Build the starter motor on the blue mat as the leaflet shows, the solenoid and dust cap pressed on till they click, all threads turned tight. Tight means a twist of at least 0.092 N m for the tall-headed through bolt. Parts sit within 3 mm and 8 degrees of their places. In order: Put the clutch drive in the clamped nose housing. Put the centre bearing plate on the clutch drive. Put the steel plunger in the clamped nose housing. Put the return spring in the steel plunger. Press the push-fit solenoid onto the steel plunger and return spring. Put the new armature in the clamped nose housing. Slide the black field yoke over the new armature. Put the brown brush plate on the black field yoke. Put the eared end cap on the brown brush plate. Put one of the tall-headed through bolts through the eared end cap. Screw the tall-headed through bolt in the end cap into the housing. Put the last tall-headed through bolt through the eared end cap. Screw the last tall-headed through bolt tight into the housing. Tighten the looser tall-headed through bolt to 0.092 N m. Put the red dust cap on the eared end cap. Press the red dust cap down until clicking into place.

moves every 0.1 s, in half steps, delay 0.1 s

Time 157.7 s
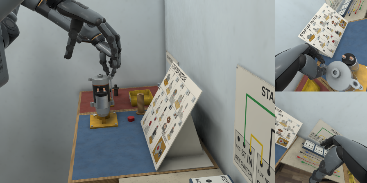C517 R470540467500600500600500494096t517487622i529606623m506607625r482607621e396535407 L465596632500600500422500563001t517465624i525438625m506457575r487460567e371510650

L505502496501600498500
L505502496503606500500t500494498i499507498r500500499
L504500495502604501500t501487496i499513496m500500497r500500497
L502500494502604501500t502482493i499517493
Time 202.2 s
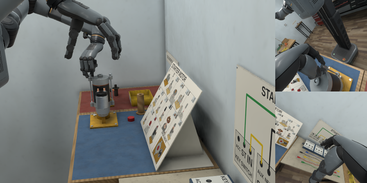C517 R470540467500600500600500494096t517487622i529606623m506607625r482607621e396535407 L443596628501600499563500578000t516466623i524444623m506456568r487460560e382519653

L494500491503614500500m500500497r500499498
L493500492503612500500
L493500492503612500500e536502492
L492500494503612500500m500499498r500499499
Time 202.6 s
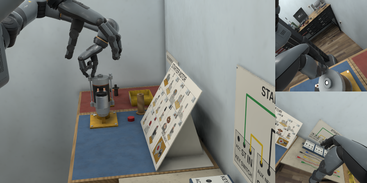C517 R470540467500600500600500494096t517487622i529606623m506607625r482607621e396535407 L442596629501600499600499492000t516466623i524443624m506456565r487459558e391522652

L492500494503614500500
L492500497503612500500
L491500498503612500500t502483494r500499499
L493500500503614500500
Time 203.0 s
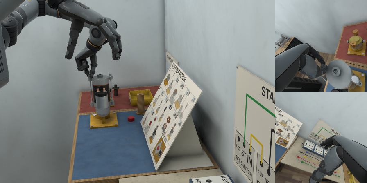C517 R471540467500600500600500494096t517487622i529606623m506607625r482607621e396535407 L442596629501600500568499427000t516466623i524443624m506455564r487458557e389520652

L493500500503614500500
R497498500 L493500502501612498500
L495500504501612498500
L493498502501588498500
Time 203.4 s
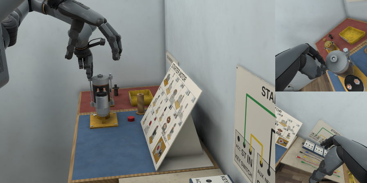C517 R471540467500600500600500494096t517487622i529606623m506607625r482607621e397535408 L442597629500600500490500401000t516465623i524443624m506455564r486457556e373514651

L494498501501544498500
hold
hold
hold
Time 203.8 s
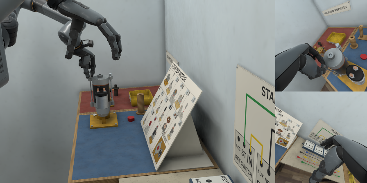C517 R471540467500600500600500494096t517487622i529606623m506607625r482607621e397535408 L442596629500600500471500404000t516464623i524442624m506455564r486457556e367512650

L497500500500500500500
hold
hold
hold
L494498501498496499500t502491497i499508497
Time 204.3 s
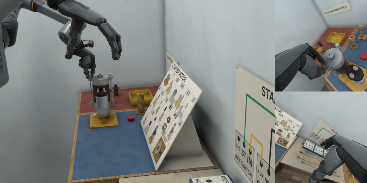C517 R471540467500600500600500494096t517487622i529606623m506607625r482607621e397535408 L442596629500600501471500404000t515464623i524442624m506455564r486457556e367512650

L493498502498494499500t500498500i500501500
L494498501498490499500t500501500i500499500
L493500500500482500500t500501500i500498500
L496500499500462500500t500502500i500498500
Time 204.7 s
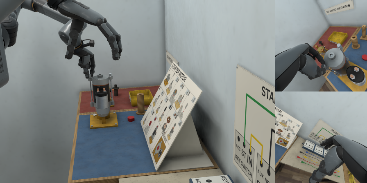C517 R470540467500600500600500494096t517487622i529606623m506607625r482607621e397535408 L441596630500600500479500402002t515466623i525440624m506455564r486457556e369513651

L500502497497440500500t500503500i500498500
R501502498 L502502494497418500500
L502502494499400502500t500502500m500500501r500500501
L499502494499392502500t501503500m500501505r500502504
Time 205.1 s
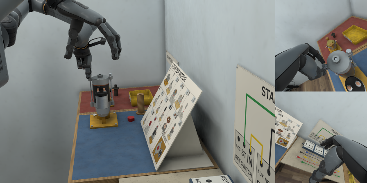C517 R470540467500600500600500494096t517487622i529606623m506607625r482607621e396535407 L441596629501600499538499407006t515469623i525438624m506455564r486457556e384518652

L500500497499390502500i500499500m500500506r500501505
L500500497499390502500m500500506r500501505
R499498502 L500500497499390502500i500499500m500500506r500501506
L501500498499390502500r500501505
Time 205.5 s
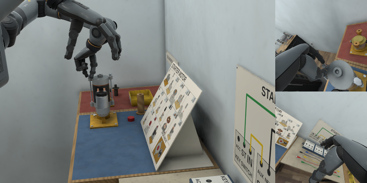C517 R470540467500600500600500494096t517487622i529606623m506607625r482607621e396535407 L441596628500600500594500467008t516471623i525437624m506455571r487459563e392523652

L503500500499390502500i500499500m500501504
L504500501500390500500r500500502
L503500502498392499500
L503500502498392499500
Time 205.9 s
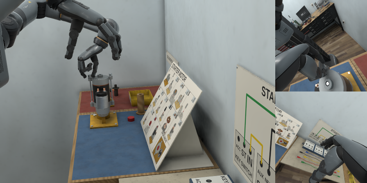C517 R470540467500600500600500494096t517487622i529606623m506607625r482607621e397535407 L442596627500600500588500548008t516471623i525436624m506456575r487460567e387522653

L503500502498390499500
L502500504498390499500t501500500
L499498504498390499500e424464491
L499498504498390499500
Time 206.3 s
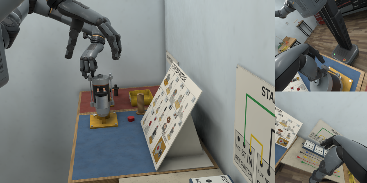C517 R470540467500600500600500494096t517487622i529606623m506607625r482607621e397535408 L443596628499600500523500597009t517472623i525436624m506456575r487460567e374516652

L500500503500390497500
L498502506500390497500
L498498506500390497500e420462463
L496498505498390499500
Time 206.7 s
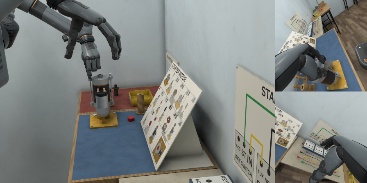C517 R470540467500600500600500494096t517487622i529606623m506607625r482607621e397535408 L443596629499600500442500582009t517472623i525436624m506456575r487460567e357507646

L496498502500398497500
L497500500501438498500
L498500499501480498500
hold
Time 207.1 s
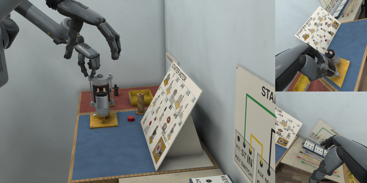C517 R470540467500600500600500494096t517487622i529606623m506607625r482607621e397535408 L443596629500600500410500544009t517472623i525436624m506456575r487460567e350501640

hold
hold
hold
R498500499 L498498496
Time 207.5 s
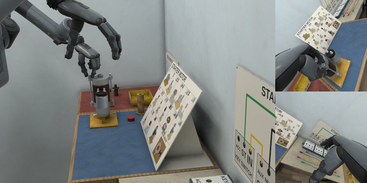C517 R470540467500600500600500494096t517487622i529606623m506607625r482607621e397535408 L443596629500600500411500545009t517472623i525436624m506456575r487460567e350501640

L501500496
hold
hold
hold
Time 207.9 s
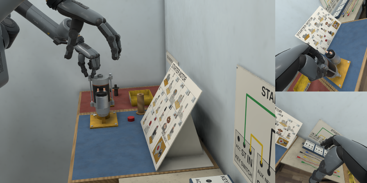C517 R470540467500600500600500494096t517487622i529606623m506607625r482607621e397535408 L443596629500600500411500545009t517472623i525436624m506456575r487460567e350501640

hold
L498498499500502500500t500496500i500503500
L500500500500504500500
L502500501500506500500t500496500i500503500
L500500500500512500500t500496500i500504500
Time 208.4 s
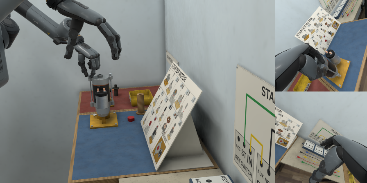C517 R470540467500600500600500494096t517487622i529606623m506607625r482607621e397535408 L443596629500600500412500547004t517468623i525438625m506456575r487460567e350501640

L500500500500528500500
L501500498500548500500t500501500i500499500
L502500497502572501500t500496498i500504498m500500499r500500499e538534533
L504500495502592501500t501492497i500507497m500500497r500500497
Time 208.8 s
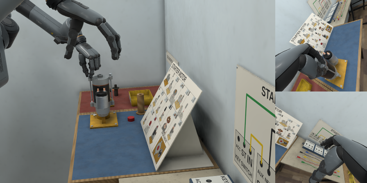C517 R470540467500600500600500494096t517487622i529606623m506607625r482607621e397535408 L443596629500600500429500570003t517467624i525440625m506456575r487460567e354506645

L504502495500598500500t501489497i499510497
L502500494500600500500t501488497i499510497m500500497r500500497
L500500493503602500500t501487496i499511496m500500497r500500497
L502500491503602500500t501485495i499512495m500500497r500500497
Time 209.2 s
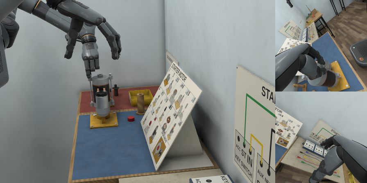C517 R470540468500600500600500494096t517487622i529606623m506607625r482607621e397535408 L443596628501600500496500600000t517466623i524443624m506456572r487460563e370513651

L500500490502600501500m500500497r500500497
L497500490502602501500t502484495i499510496m500500497r500500497
L497500490502602501500m500500497
R499500494 L496500489502602501500m500500497r500499497
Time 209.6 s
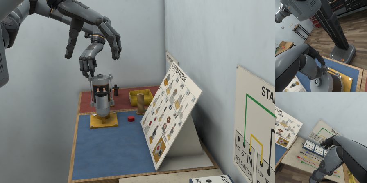C517 R470540468500600500600500494096t517487622i529606623m506607625r482607621e397535408 L442596628501600500573500568000t516467623i524444623m506456567r487460559e384520653

L496500489503602500500
L494500491503602500500m500500497
L493500492502602501500t502483494m500499498r500499499
L493500492502594501500e516496495
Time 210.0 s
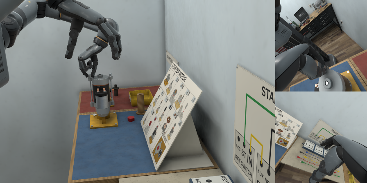C517 R470540467500600500600500494096t517487622i529606623m506607625r482607621e396535407 L442596628501600500600499507000t517467623i524444623m506456564r487459557e391523652

L493500492500560500500
R497500498 L493500492500522500500
hold
hold
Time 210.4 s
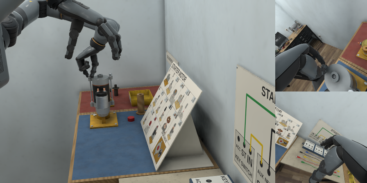C517 R470540467500600500600500494096t517487622i529606623m506607625r482607621e397535407 L442596628500600500596500471000t517466623i524443624m506455564r487458557e392523652

L496500495500498500500t501488497i499508497r500499500
L498500496500494500500t501496499i500503499r500499500
L498500496500490500500t500501500i500499500r500501500
L498500496500482500500t500501500i500499500r500501500
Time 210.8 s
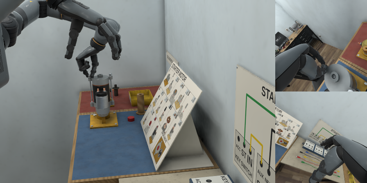C517 R470540467500600500600500494096t517487622i529606623m506607625r482607621e397535408 L442596628500600500597500474001t517466623i524442624m506455564r486457557e393523652

L500500497500462500500t500502500i500498500
L501500498500442500500t500502500
L502502501498422499500i500499500
L503500502498408499500
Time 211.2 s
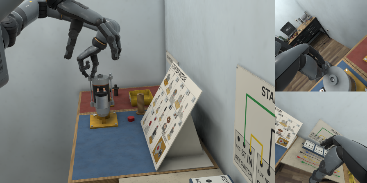C517 R470540467500600500600500494096t517487622i529606623m506607625r482607621e397535408 L442596628500600500599500517005t517469623i525440624m506455564r487458557e391523652

L503500502499402502500m500500501
L500500503497402500500
L500500503498402499500
L502498504498400499500
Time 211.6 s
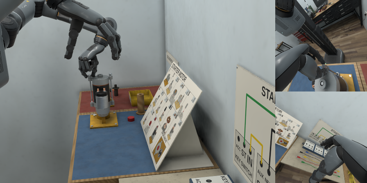C517 R470540467500600500600500494096t517487622i529606623m506607625r482607621e397535408 L443596628500600500568500573006t517470623i525440624m506455564r487458557e382520653

L503498502498400499500
L500498503498402499500
L499500504498402499500m500500501r500500502e426466482
L499500504498402499500t500501500i500499500m500501503r500501504
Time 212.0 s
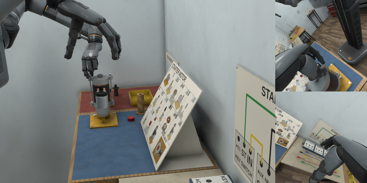C517 R470540467500600500600500494096t517487622i529606623m506607625r482607621e397535408 L443596628500600500500500600006t517470623i525440624m506455564r487458557e367512650

L498498503498402499500m500501503
L496500505498400499500i500498500m500501504r500501504
L498500503498400499500m500500503e436466462
L496500502500408500500
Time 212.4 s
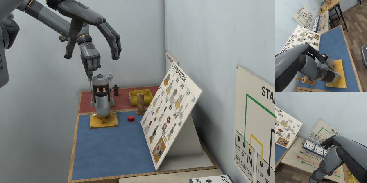C517 R470540467500600500600500494096t517487622i529606623m506607625r482607621e397535408 L443596629499600500431500573007t517471623i525438624m506456568r487459561e353504643

L497498500501444498500
hold
hold
hold
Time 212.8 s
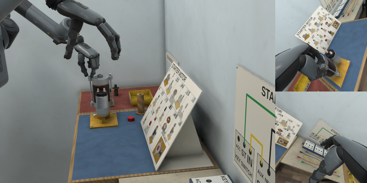C517 R470540467500600500600500494096t517487622i529606623m506607625r482607621e397535407 L443596629500600500411500545007t517471623i525437624m506456570r487459562e350501639

L500500500500500500500i500500501m500500502r500500502
Lt500501500i500499501m500500504r500500503
L500500497500502500500t500496500i500503500m500500505r500500504
L501500498500504500500i500505500
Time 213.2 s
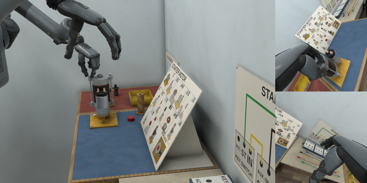C517 R470540467500600500600500494096t517487622i529606623m506607625r482607621e397535407 L443596629500600500411500545008t517471623i525437625m506456573r487459564e350501639

L503502500500506500500
L502502501500508500500t500496500i500499500
L500500500500520500500t500501500i500501500
L498500499500536500500t500495499i499507498m500500499r500500499
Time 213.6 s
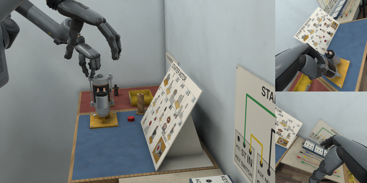C517 R470540467500600500600500494096t517487622i529606623m506607625r482607621e397535407 L443596629500600500414500550002t517467624i525439625m506456575r487459567e351502641

L501500498500560500500t501489496i499515495m500500497r500500497
L502500497500584500500t502484495i499518493
L502500497500596500500m500500497r500500497e560540537
R502500501 L502500497502600501500t503484495m500500497r500500497
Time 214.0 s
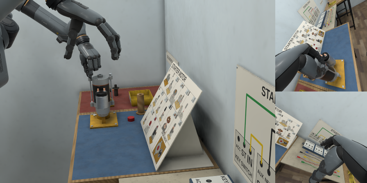C517 R470540467500600500600500494096t517487622i529606623m506607625r482607621e397535407 L443596628500600500450501587000t516466623i524442625m506456572r487459564e360509647

L501500496503602500500m500500497
L502500494501600498500m500500497r500500497
L500500493502602501500m500500497r500500497
L499500494502602501500
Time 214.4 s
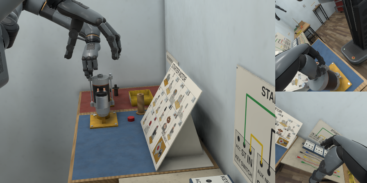C517 R470540467500600500600500494096t517487622i529606623m506607625r482607621e397535408 L443596628501600500534500594000t515466623i524443624m506456568r487459560e376517652

L500500493502602501500m500500497r500499497
R500500497 L499500492503602500500
L496500492503602500500m500500497
L496500495503600500500t505483494m500499498r500499499
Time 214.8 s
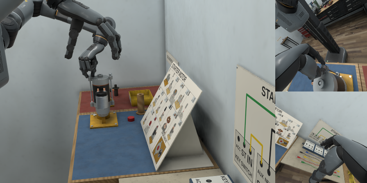C517 R470540467500600500600500494096t517487622i529606623m506607625r482607621e397535408 L443596628501600500585500552000t515466623i524444624m506456566r487458557e388523653

L496500495503602500500e532502494
L495500496503602500500
L496500495502578501500
L496500495500538500500
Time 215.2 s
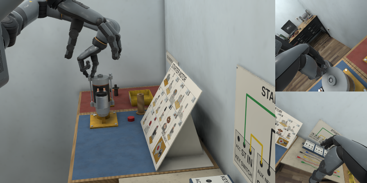C517 R470540467500600500600500494096t517487622i529606623m506607625r482607621e396535407 L442596628500600500598500480000t516466623i524443624m506455564r486458557e393523652

L498500496
hold
hold
L500500497500498500500t501492498i499507498
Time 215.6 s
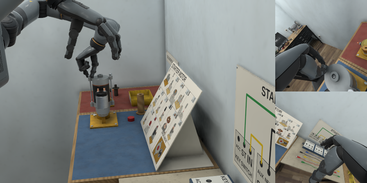C517 R470540467500600500600500494096t517487622i529606623m506607625r482607621e396535407 L442596628500600500596500471000t516466623i524443624m506455564r486458557e392523652

L500500497500494500500t501500500i500501500
L500500497500490500500t500501500i500499500
R500500500 L500500497500482500500t500502500i500499500
L501500498500462500500t500502500i500498500
